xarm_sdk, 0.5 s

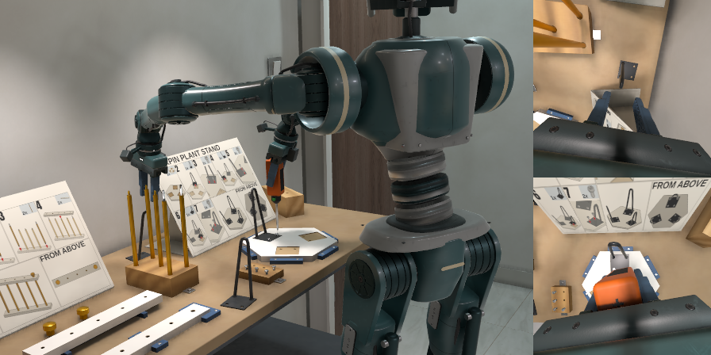R 530 89 191, 25 19 -95, 64 -77 1, 42. L 583 449 194, 15 3 -99, 95 28 16, 40. Base. Camera -1093 924 647, 87 -43 -24, -46 -89 -4
right.set_servo_cartesian([530.4, 89.4, 190.7, 179.1, -18.0, 40.1])
right.set_gripper_position(323)
left.set_servo_cartesian([583.5, 448.8, 194.4, 170.9, 0.6, 106.3])
left.set_gripper_position(312)
base.move(0.0, 0.0, 0.0)

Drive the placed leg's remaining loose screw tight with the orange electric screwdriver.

right.set_servo_cartesian([532.4, 91.8, 185.1, 179.1, -18.1, 40.2])
right.set_gripper_position(247)
left.set_servo_cartesian([583.0, 448.7, 194.2, 170.9, 0.6, 106.3])
